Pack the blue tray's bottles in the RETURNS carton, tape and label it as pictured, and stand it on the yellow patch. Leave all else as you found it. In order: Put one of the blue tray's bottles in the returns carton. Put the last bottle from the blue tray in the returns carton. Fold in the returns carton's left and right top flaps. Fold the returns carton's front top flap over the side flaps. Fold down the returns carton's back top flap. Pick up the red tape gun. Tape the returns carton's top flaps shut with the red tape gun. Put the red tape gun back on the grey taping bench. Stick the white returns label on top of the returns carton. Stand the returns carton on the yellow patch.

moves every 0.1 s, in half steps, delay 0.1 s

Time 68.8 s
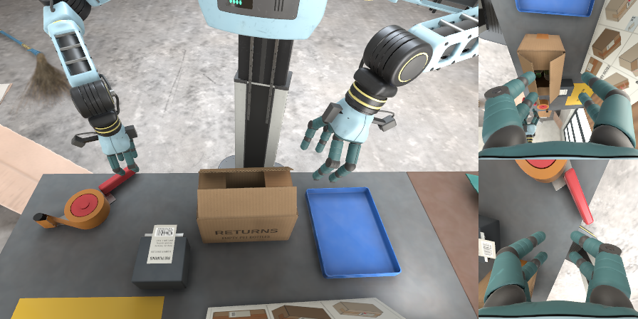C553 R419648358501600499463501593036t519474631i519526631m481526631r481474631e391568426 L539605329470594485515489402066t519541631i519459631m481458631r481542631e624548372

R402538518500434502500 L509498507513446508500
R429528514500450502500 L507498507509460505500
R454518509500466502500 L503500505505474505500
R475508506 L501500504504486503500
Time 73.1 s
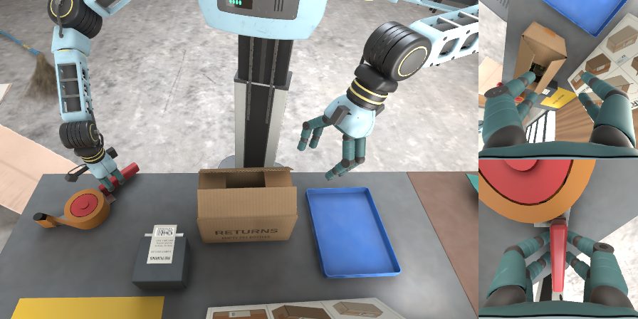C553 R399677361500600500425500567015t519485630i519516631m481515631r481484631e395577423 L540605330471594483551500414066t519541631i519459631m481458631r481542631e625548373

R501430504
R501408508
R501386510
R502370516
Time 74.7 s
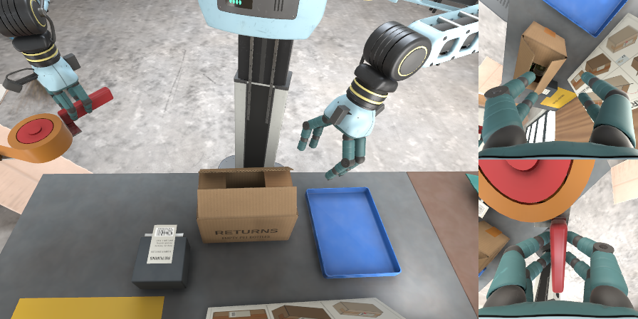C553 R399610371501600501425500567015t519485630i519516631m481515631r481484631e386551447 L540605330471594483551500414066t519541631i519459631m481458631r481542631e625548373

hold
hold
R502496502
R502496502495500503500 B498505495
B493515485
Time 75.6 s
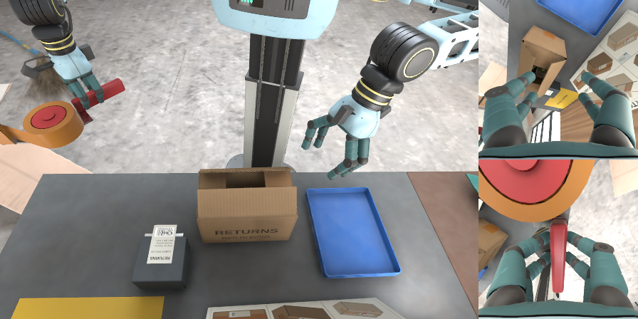C553 R406609383500600500431500572015t519485630i519516631m481515631r481484631e397551457 L543605331470594485543499410066t519541631i519459631m481458631r481542631e631548369

B476560442
B475563439
B475564438
B475563438
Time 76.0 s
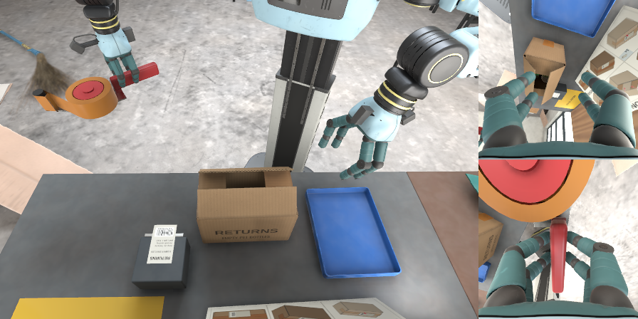C553 R424609405500600500444500583015t519485630i519516631m481515631r481484631e426551478 L551605330468594490528500404066t519541631i519459631m481458631r481542631e643548353

B476561440
R502498500 B477556445
B480549452
B483541461
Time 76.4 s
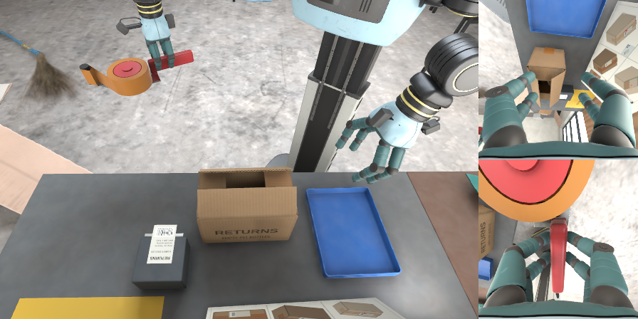C553 R446609423500600500459500591015t519485630i519516631m481515631r481484631e460551496 L558605328466594496511500401066t519541631i519459631m481458631r481542631e652548335

B487531470
B491520480
B496509490
hold
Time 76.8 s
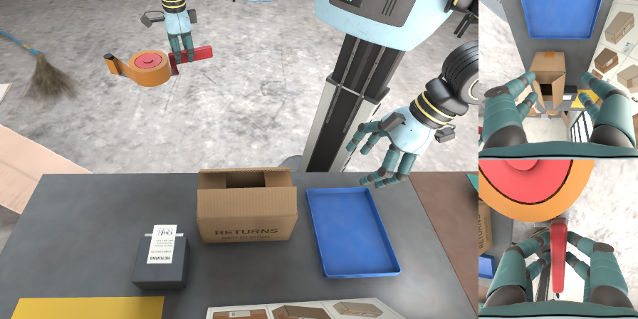C553 R457609430500600500466500594015t519485630i519516631m481515631r481484631e480551503 L562605326466594499504500400066t519541631i519459631m481458631r481542631e656548325

hold
hold
hold
hold
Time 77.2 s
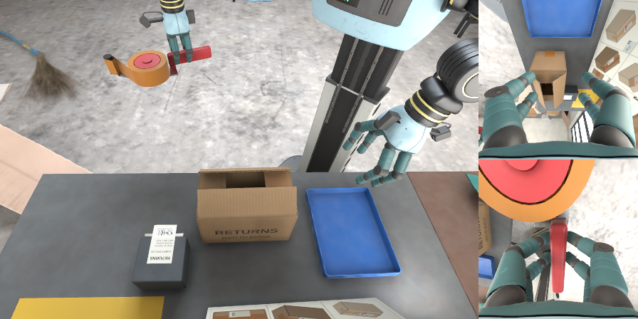C553 R455610430500600500466500594015t519485630i519516631m481515631r481484631e480551503 L560605327466594498503500400066t519541631i519459631m481458631r481542631e656548325

hold
hold
hold
R499494492496504497500 L492502503
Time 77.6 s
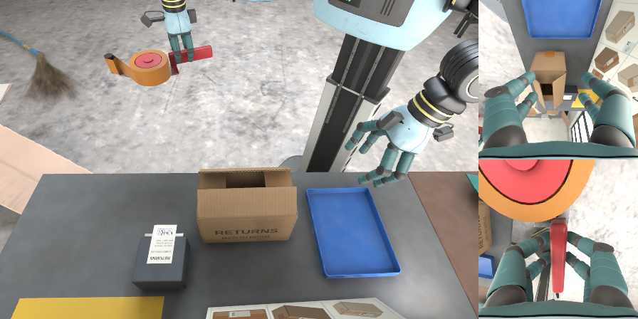C553 R456609430500600500466500594015t519485630i519516631m481515631r481484631e481551503 L561605327466594498504500400066t519541631i519459631m481458631r481542631e656548325

R501492482491510493500 L481504505
R498486461484518484500 L460508508
R494484443477526476500 L440514511
R491480422470534467500 L417518514
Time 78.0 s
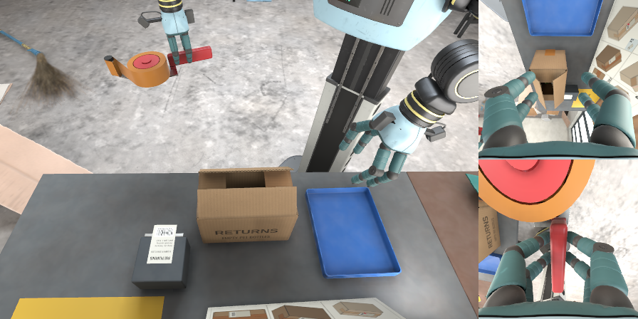C553 R456609427506600496472506596015t519485630i519516631m481515631r481484631e480552502 L557606328466594499503500400066t519541631i519459631m481458631r481542631e653548323

R489478407465542461500t500526486i500458470r500541471 L401522516
R489476397464546454500 L390524518
R491474396463548452500 L386526520
R491472396461548452500 L386526522e376508490
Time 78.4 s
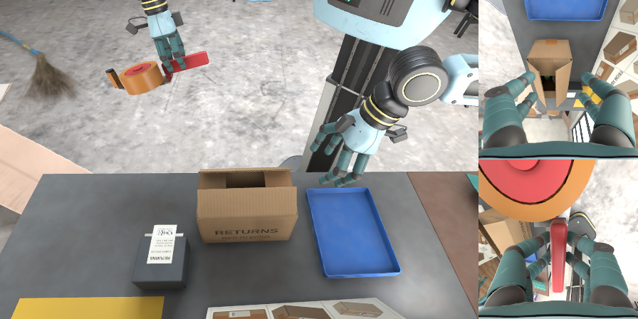C553 R454606412525594476496525597015t519485630i519516631m481515631r481484631e476555495 L542610330467594499503500400066t519541631i519459631m481458631r481542631e638549318

R491474396460550454500 L388526522
R491474396460550454500 L388524522
R491476394460550454500 L388524520
R493476394461548452500 L394526517
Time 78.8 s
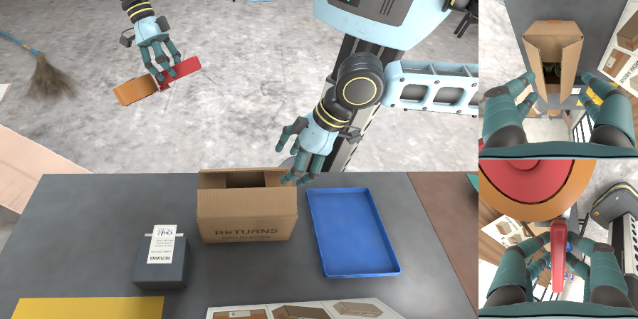C553 R453602395538578450530541586015t519485630i519516631m481515631r481484631e474559488 L524614333467594499503500400066t519541631i519459631m481458631r481542631e619551317

R493478394461550452500 L405528516
R495478394463550452500 L425532513
R496476392463550452500 L446536510
R498476393463550452500 L471542506
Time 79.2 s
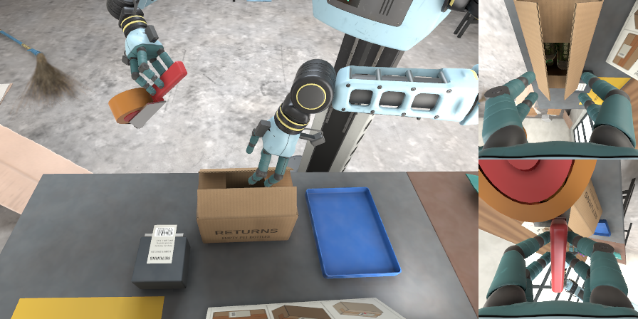C553 R451599378540554426562544566015t519485630i519516631m481515631r481484631e474564482 L508619335467594499503500400066t519541631i519459631m481458631r481542631e603554321

R498476393461550452500 L488546502
R498478393463550452500 L498548500
R498478393463550452500 L502550500500500502500
R499482395462548454500 L504550501
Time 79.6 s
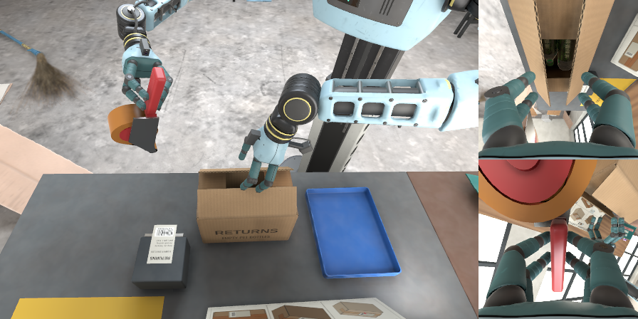C553 R450595360530528409586534539015t519485630i519516631m481515631r481484631e475571476 L505626336466594498503500400066t519541631i519459631m481458631r481542631e598558323

R503486399464546456500 L504548501
R511498409469540461500 L504544501
R520510422476532468500 L504540501
R533530440485522480500 L506536501
